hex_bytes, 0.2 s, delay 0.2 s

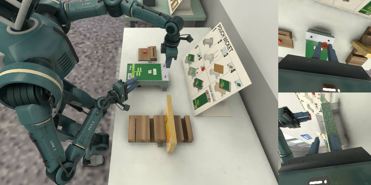R -24 668 558, 72 8 69, -1 99 -11, 36. L 141 601 624, 0 100 -1, 0 -1 -100, 21. Base. Camera 762, -1 80 59, 100 1 0

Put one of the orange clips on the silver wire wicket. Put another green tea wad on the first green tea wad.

8B67B27658008008008BD80983D862800800800EBB800800800
